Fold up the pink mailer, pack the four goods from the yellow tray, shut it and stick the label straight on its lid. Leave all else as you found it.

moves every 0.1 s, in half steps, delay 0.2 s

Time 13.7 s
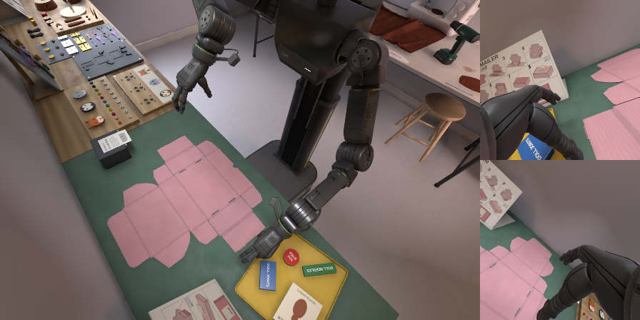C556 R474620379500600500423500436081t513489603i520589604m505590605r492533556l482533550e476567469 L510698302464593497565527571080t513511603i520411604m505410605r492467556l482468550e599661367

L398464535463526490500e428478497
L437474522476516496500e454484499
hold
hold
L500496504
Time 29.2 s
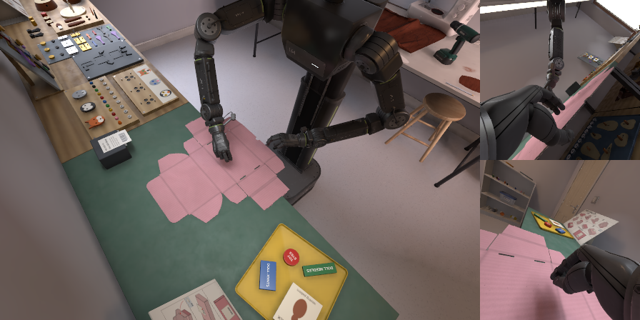C556 R498704388526595483518478404000t512537603i520542605m504544604r492533552l483533547e478613465 L545712414429570493570571506035t513485605i520437606m505437605r492466556l482467550e658665421

R502546502l500501500e513546491
R502540502m500499500e510542499
R502526502
hold
Rt502512496i498493497m500496499
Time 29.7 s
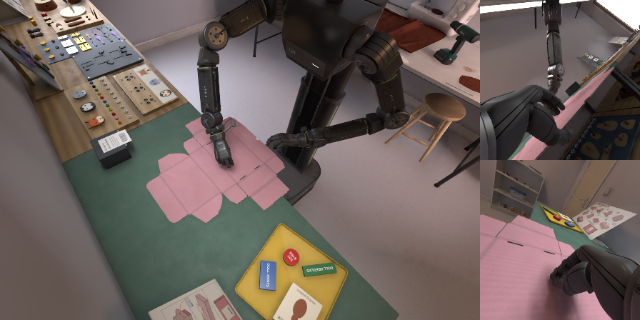C556 R499713387526596488521482404000t512537603i520542606m505543603r492534551l482534546e481620463 L545712414429570493570571506035t513485605i520437606m505437605r492466556l482467550e658665421

Rt503521490i496488494m500491496r500501499
Rt504525487i495486493m500489495r500501498l500501499 L498500500
Ri495488494l500500498
Rm499490496r500500498l500500498
Rt504517489m501492497r499501498l500501498
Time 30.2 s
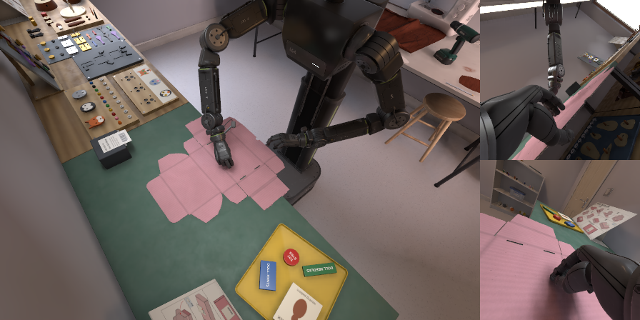C556 R499713387525596487522482404000t512541602i520539604m504542602r492535550l482534545e481620463 L545712414429570493570571506035t513485605i520437606m505437605r492466556l482467550e658665421

Rt503512492l500501499 L496500502
Rt502511493i495491495 L496500502
hold
Rt502512493
Rt501506498i497493497m500500502r500501498l500501499
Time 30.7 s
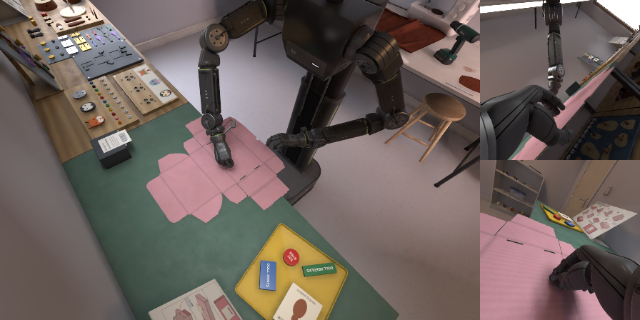C556 R499713387526596488521482404000t514550598i521538604m505535599r491536547l482535543e481620463 L545712414429570493570571506035t513485605i520437606m505437605r492466556l482467550e658665421

Rt499497502i499498498m500505503
Rt498489506i500502500m500509505l500501498
Rt498491505i500502499m500508504r500500501l501499501 L488504499500500502500
Rr500499503l501498502 L468516496501500508500
Rm500506505r500499504l501498503 L449516491499500510500
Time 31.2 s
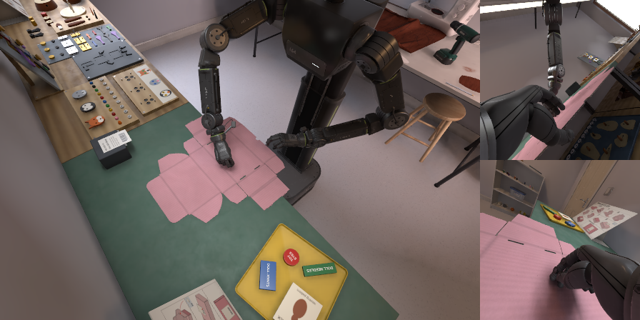C556 R499713388526596488521482404000t513547601i521540604m504536599r491537546l481536541e481620463 L545712414429570493570571506035t513485605i520437606m505437605r492466556l482467550e658665421

Rt499495502i499499500m500505505r500499503l500499503 L441504488
Rt500503498i498495499m500501503r500499502 L451482489
Rt501508495i497493498m500499502 L467458492
Rt501503498i498496499m500501503 L477442492502500494500
Rt503515489i496490495m499495499r500500499l501500499 L473432486503500484500
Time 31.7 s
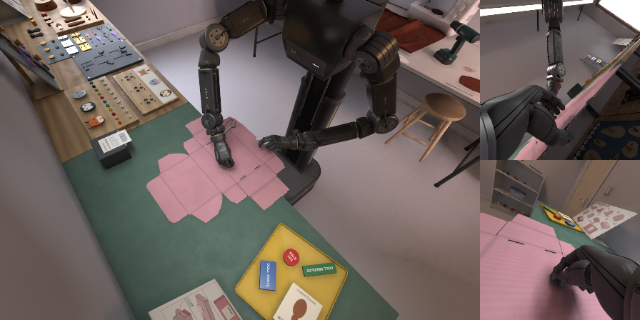C556 R499713388525596488521482404000t513549601i521539603m504536599r491535550l482534545e481620463 L535713413426567493567574506036t513486605i520437606m505437605r492466556l482467550e650670420

Ri495490496m500495499r500501498 L464434476502500472500t499495500
Ri497489495l500501498 L454440469503498462500t498493499
Rt504511494i499492497m500499501r500501498 L447452463503500458500t497491499
Rt503509495i498493496 L441466460503506456500t495489499
Rt502503499i500495497m500503502r500501498l500501498 L439480456501510458500t496489499e409530434
